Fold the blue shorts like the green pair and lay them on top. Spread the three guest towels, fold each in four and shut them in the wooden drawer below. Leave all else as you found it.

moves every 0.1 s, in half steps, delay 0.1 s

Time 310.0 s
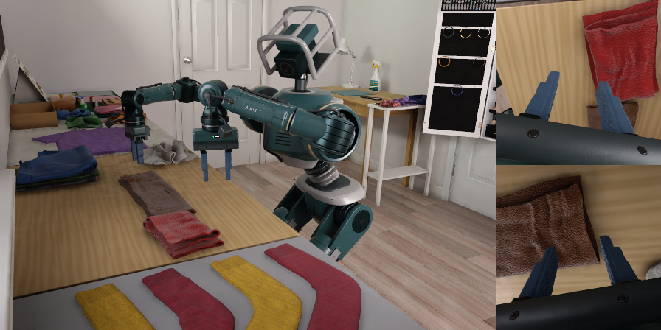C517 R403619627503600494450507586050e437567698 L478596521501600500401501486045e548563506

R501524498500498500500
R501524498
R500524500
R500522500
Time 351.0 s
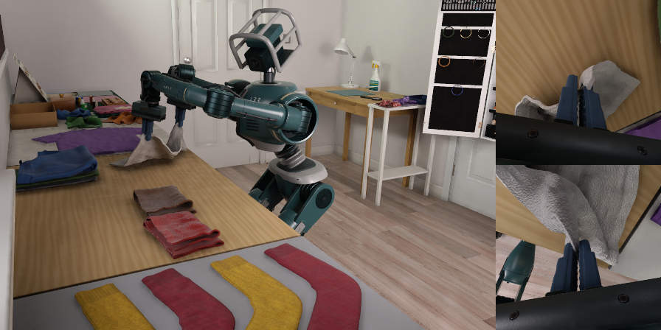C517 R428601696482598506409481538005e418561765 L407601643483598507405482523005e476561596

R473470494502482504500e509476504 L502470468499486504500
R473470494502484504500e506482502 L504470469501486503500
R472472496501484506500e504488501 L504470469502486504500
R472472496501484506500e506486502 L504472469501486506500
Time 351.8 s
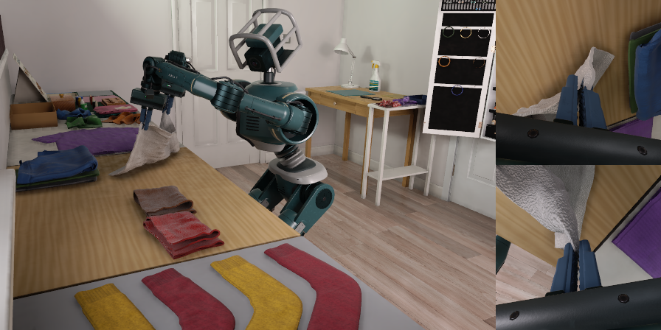C517 R416588694476597503404475513005e421553765 L408588630475597503403475504005e483555589

R470472495501484510500e506488502 L504474476499486509500
R469474492498484513500e511480505 L503474478498486511500
R468474491498484513500e508486506 L503472478497486512500
R468474491497482512500e505494503 L504472476496486514500
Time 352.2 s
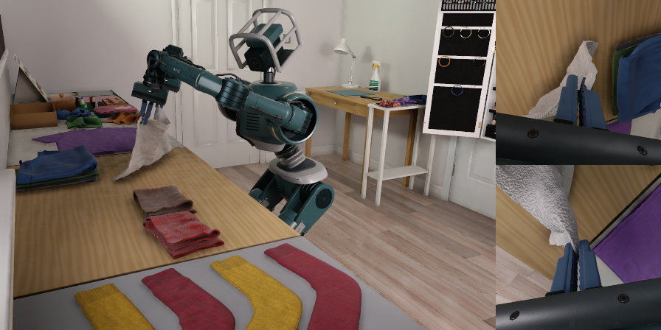C517 R410582692468595499405468502005e422550766 L409582624468595499405468494005e487552586

R466474490497482512500 L504474476497486512500
R464474489498484513500 L504474476497484512500
R463474487498484513500 L506476480497484512500
R464474486498484513500 L507474478496486514500
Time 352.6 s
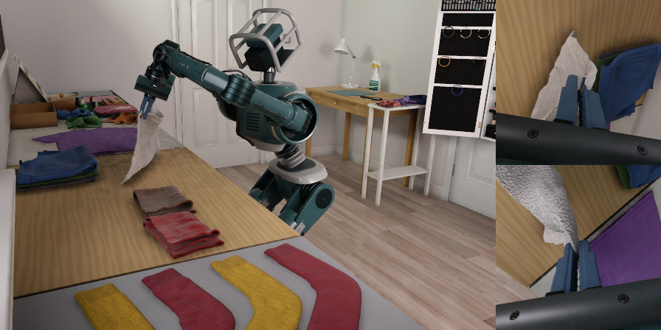C517 R402576690460591493409459490005e423549766 L410576619460591493410459484005e491550583

R464474486498484513500 L509474479497486512500
R464476486497482515500 L509474479497486512500
R461476486497482515500 L508474481497486512500
R459474485498484513500 L508474481496486514500
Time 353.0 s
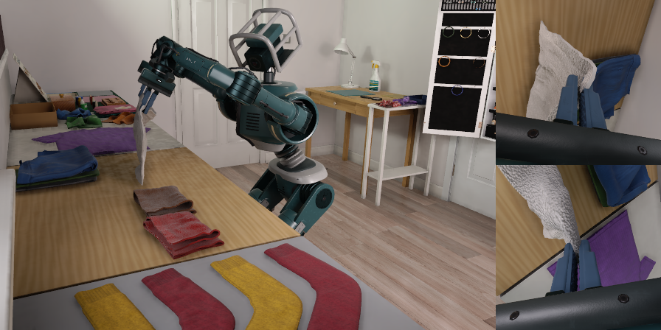C517 R394571687452587486416450479005e422550765 L412571615453587486416450477005e495547581

R459476482498484513500 L509476482497484512500
R461478484497482512500 L509476482497484512500
R461476484497482512500e501498498 L511476483497486512500e522484495
R462478485498484513500 L510478485497488512500
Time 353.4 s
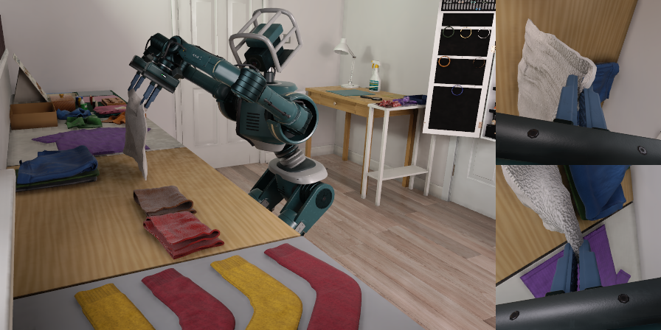C517 R385565683447582478424443470005e422550764 L414565611447582478424442469005e499545579

R478486490499490509500 L506486492497492508500
R492496497
L500500500
R500500500
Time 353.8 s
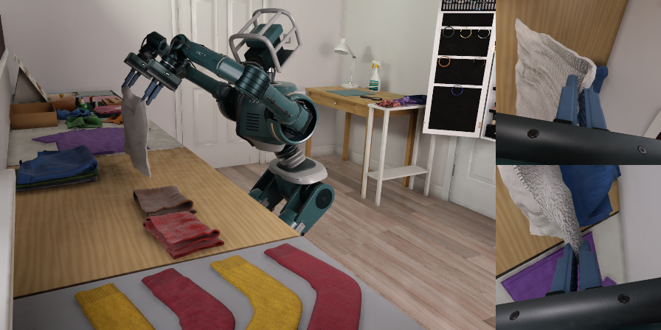C517 R381563681445579474428439466005e422550764 L415563609445579474429439466005e502543579

hold
hold
hold
hold
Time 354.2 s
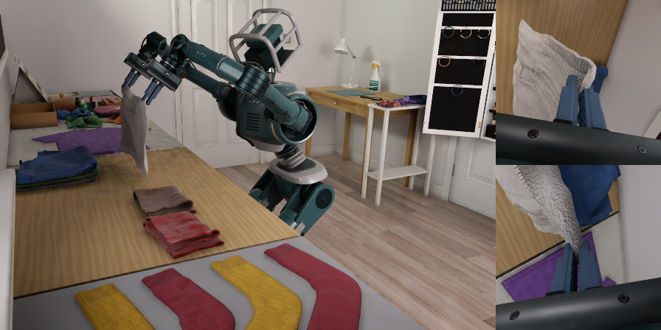C517 R381563681445579474428439466005e422550764 L415563609445579474428439466005e502543579

hold
hold
hold
hold
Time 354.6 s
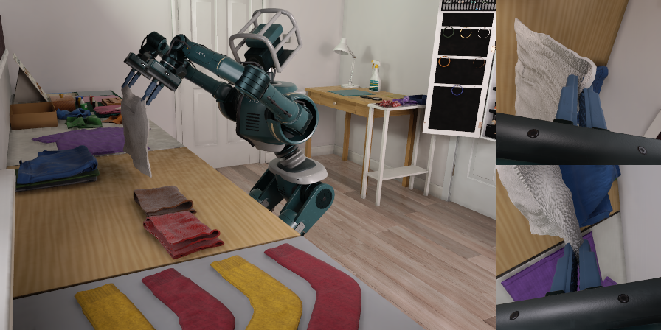C517 R381563681445579474428439466005e422550764 L415563609445579474428439466005e502543579

hold
hold
hold
hold
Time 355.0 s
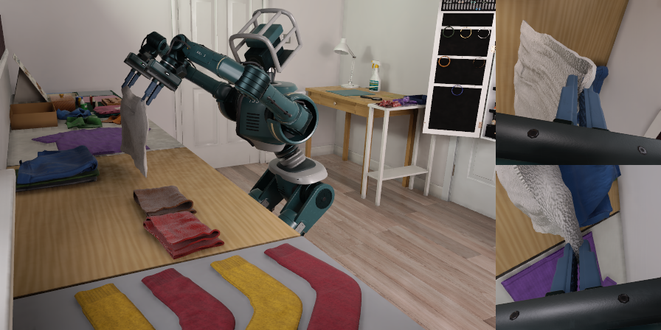C517 R381563681445579474428439466005e422550764 L415563609445579474428439466005e502543579

hold
hold
hold
hold
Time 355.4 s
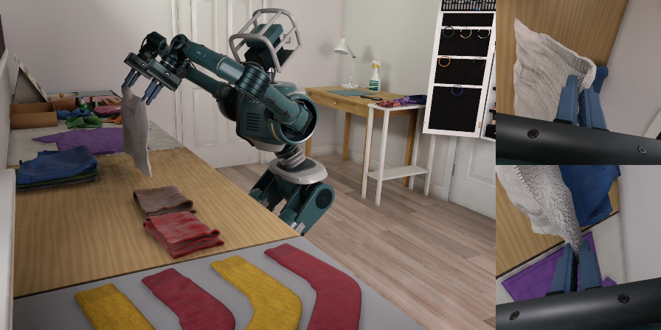C517 R381563681445579474428439466005e422550764 L415563609445579474428439466005e502543579

hold
hold
hold
hold
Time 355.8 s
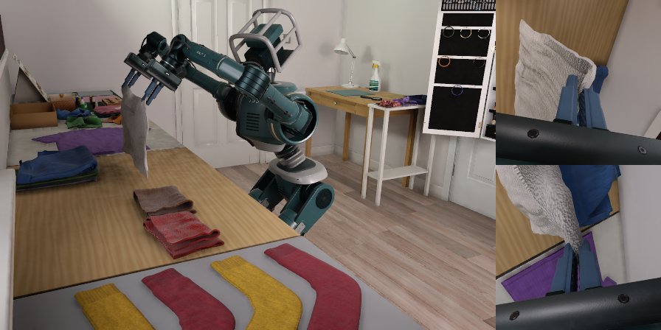C517 R381563681445579474428439466005e422550764 L415563609445579474428439466005e502543579

hold
hold
hold
hold
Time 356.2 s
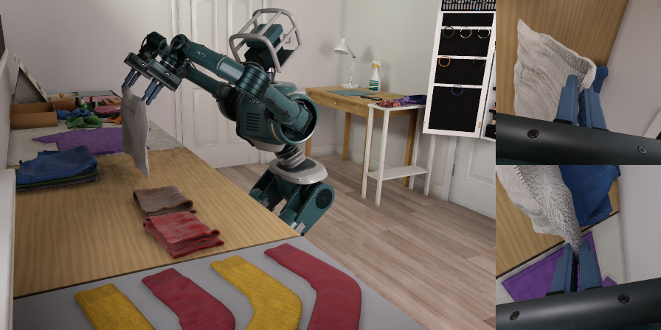C517 R381563681445579474428439466005e422550764 L415563609445579474428439466005e502543579

hold
hold
hold
hold
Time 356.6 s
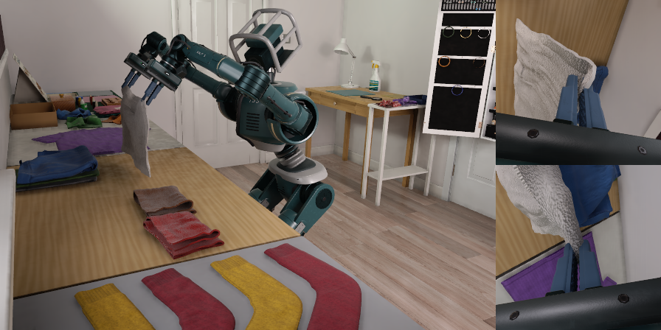C517 R381563681445579474428439466005e422550764 L415563609445579474428439466005e502543579

hold
hold
hold
R481496492497500508500 L485496483497500508500
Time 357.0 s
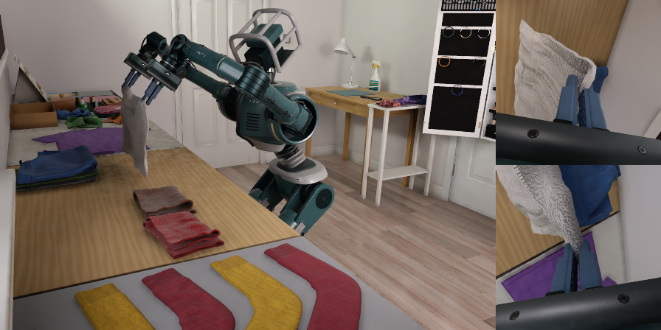C517 R381563681445579474428439466005e422550764 L415563609445579474428439466005e502543579

R464494486495500516500 L472492467495500516500
R458494484493500517500 L468492462493500517500
R459494485491500518500 L469494467492500516500
R461498486491500518500 L469498470492500516500
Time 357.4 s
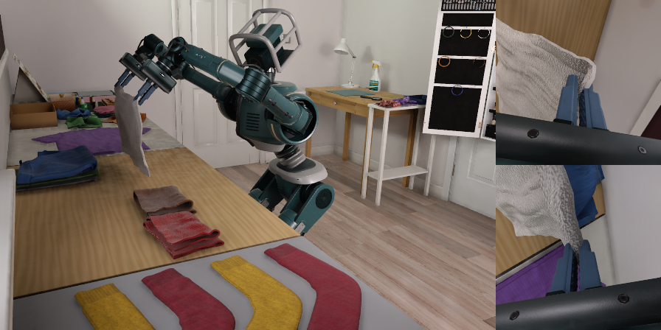C517 R374561678437572471435431469005e421551763 L409561603437572471435431469005e502545577

R462502489493500517500 L470502473492500516500
R463512490496500514500 L469512477493500514500
R467522492495500511500 L472522481495500511500
R481526497494500508500e499512509 L484528487497498508500
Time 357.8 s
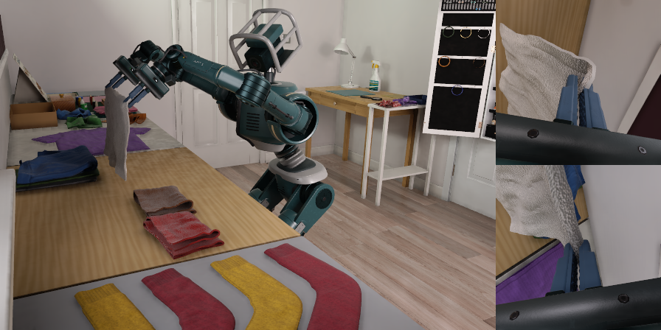C517 R366563675430563467443423473005e419554763 L402563597430563467443423473005e502548576

R498528503e503508514 L501528496
R514528512500500500500 L517530504
R525530517502500497500 L529530510501500498500e517502489
R535530520502502497500 L537530513502500494500
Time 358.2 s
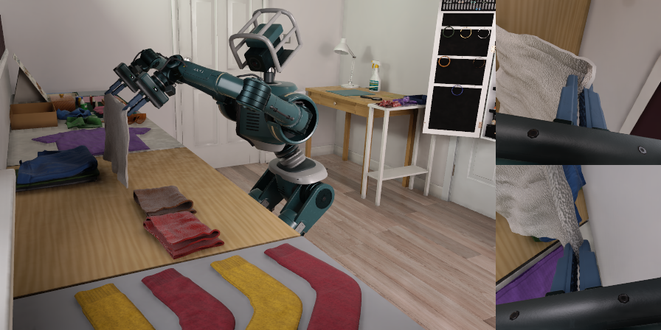C517 R366570676429562466444421473005e420556766 L403570598428561467445421473005e503551573

R538530523502502497500 L541528515
R536532521503502495500 L539530514503498495500
R531532518504500493500 L536532511503498495500
R529532517504500493500 L534532510502498494500
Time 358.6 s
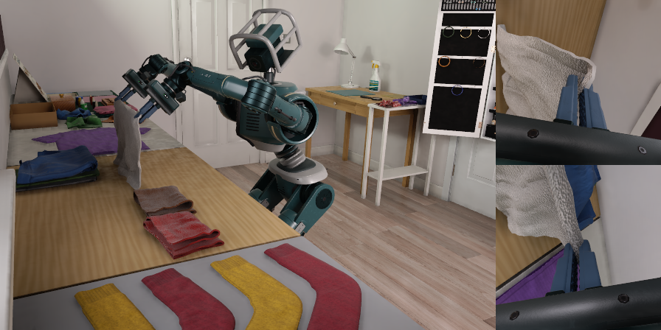C517 R374576680431564467442423472005e421559770 L411576601430565468442424472005e506552571

R531532518503502495500 L533532512502498494500
R531530518502502494500 L533530512503500492500
R531530518503502492500 L534530510503500492500
R531532518504502493500 L533530512503498492500
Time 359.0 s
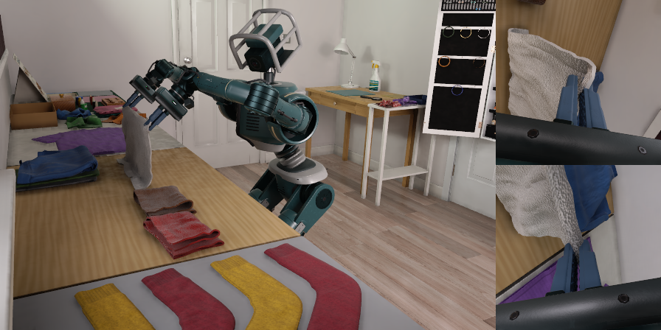C517 R381583683434568468439426471005e422562774 L418583604433568470439427471005e508554569

R531532518504500493500 L534532513503498492500
R531532518504500493500 L534532513503498492500
R531532518504502493500e508502513 L534532510503498492500e509500494
R529534517504502493500 L533534512503500492500
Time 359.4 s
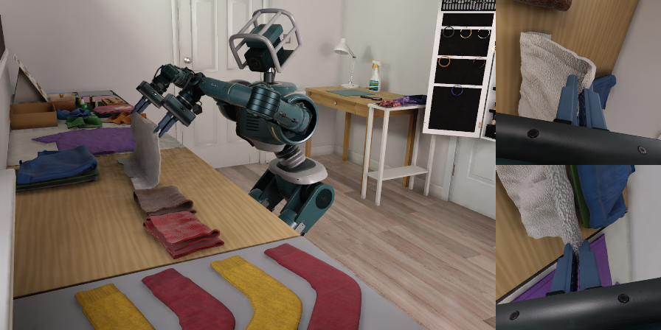C517 R387590686437571470436430469005e424564777 L424589607437572471435430469005e510555568

R529532517503502492500 L533532512502500494500
R529534517503500492500 L531534511503498492500
R529534517504500493500 L529534510503498492500
R528536516506502492500 L531536511504498491500
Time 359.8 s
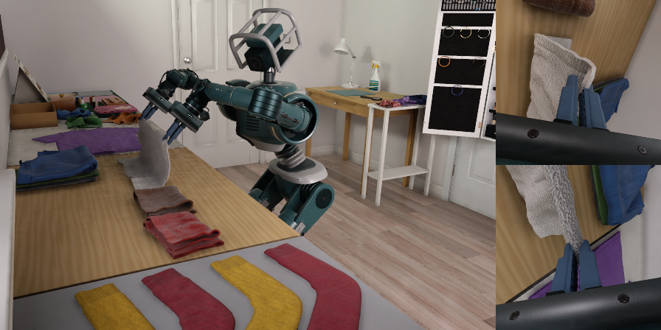C517 R394597689440574471433433468005e425565780 L431597610440575472433434468005e511556567

R529536514507502490500 L531534511504500491500
R528538516506500487500 L529536510505500489500
R528540516506500487500 L529540510506498487500
R528542516506500487500 L529542510504498486500
